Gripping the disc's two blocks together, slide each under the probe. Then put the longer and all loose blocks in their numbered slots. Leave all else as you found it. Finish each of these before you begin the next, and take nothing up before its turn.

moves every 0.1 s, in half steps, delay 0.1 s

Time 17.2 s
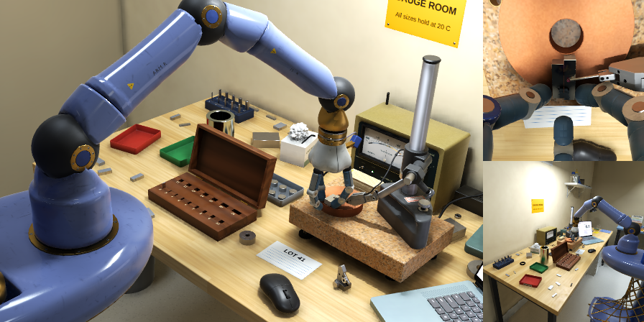C529 R552704577500600499525500403023t500480647i516510647m483510647e485599562

Rt500500499i499499500m504497500
Rt500503498i495497497m503498498
Rt500505497i493495496m504498497
Ri494496497
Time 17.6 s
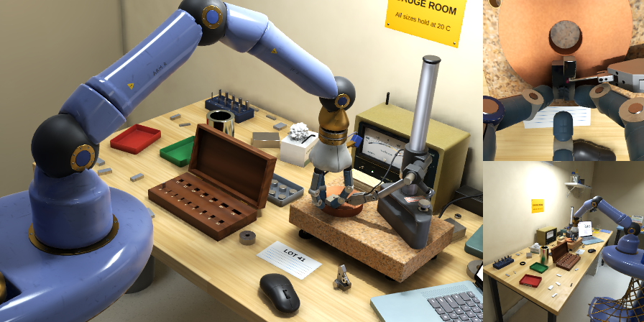C529 R553703577500600499525499403018t500482647i515509647m487507646e485599562

Rt500506498i495495497
Ri496494497
hold
hold
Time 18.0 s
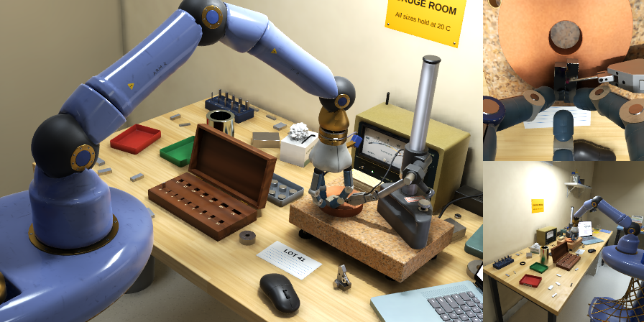C529 R553704577500600499525499403014t500484646i513510647m489506644e485599562

Ri496493497
hold
hold
hold
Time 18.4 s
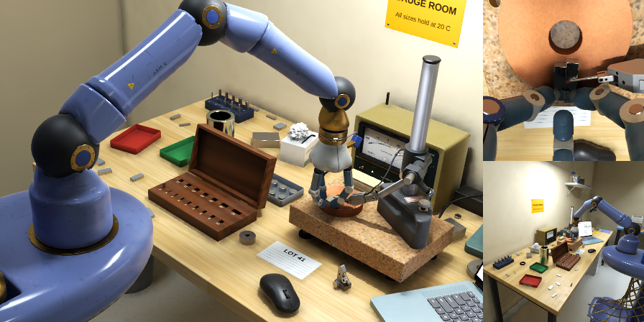C529 R553704577500600499525499403014t500484647i514510646m489506644e485599562

hold
hold
hold
hold
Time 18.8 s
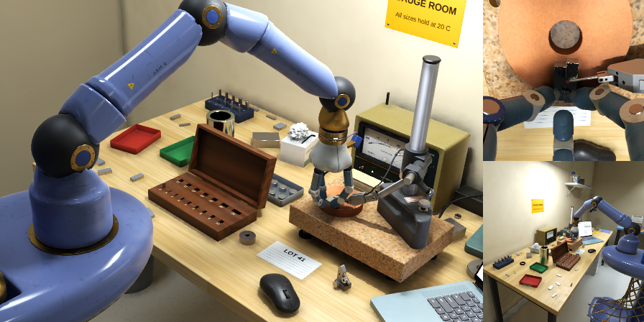C529 R553704577500600499525499403014t500484647i514510646m489506644e485599562

hold
Ri497493497
hold
hold
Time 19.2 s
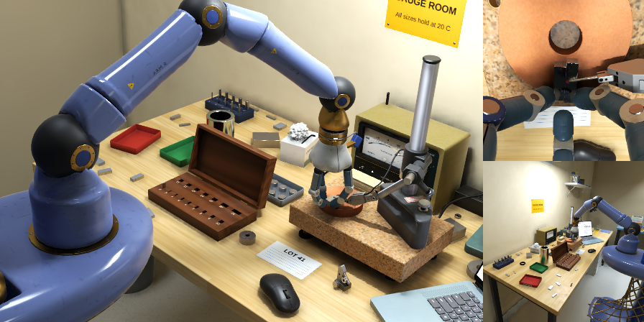C529 R553704577500600499525499403014t500484647i514510646m489506644e485599562

hold
hold
hold
hold
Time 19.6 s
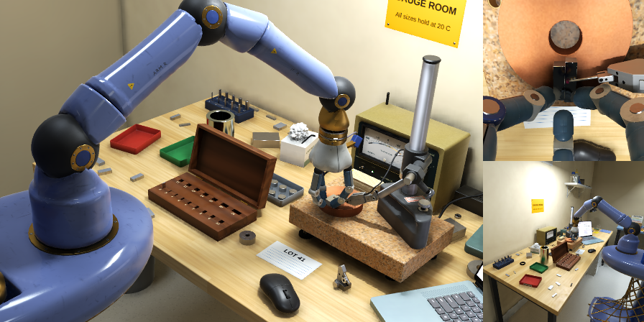C529 R553704577500600499525499403015t500484647i514510646m489506644e485599562

hold
hold
hold
Ri496493498
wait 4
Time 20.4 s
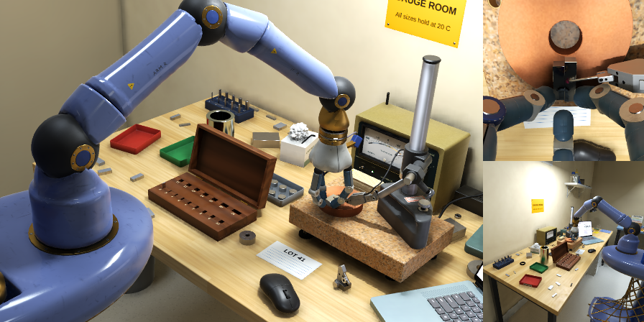C529 R553704577500600499525499403015t500484647i515510647m489506644e485599562

hold
hold
hold
hold
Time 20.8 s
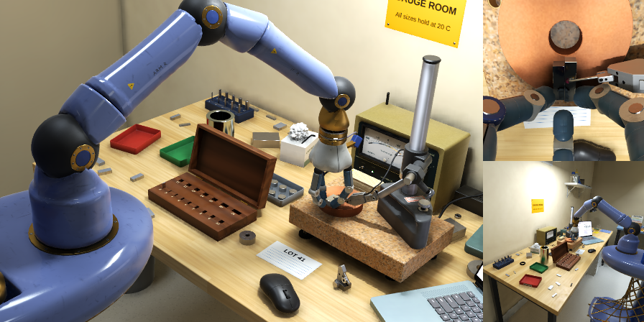C529 R553704577500600499525499403015t500484647i515510647m489506644e485599562

hold
hold
hold
Ri495493497
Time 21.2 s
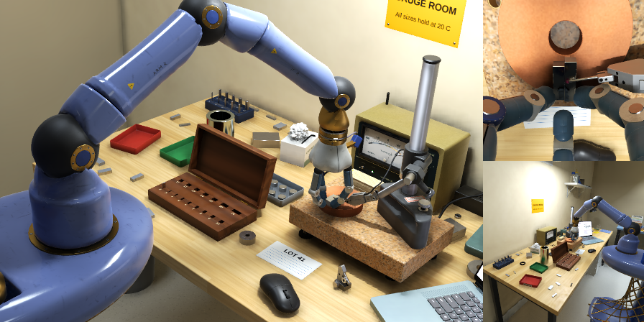C529 R553704577500600499525499403015t500484647i515510647m489506644e485599562

hold
hold
hold
hold
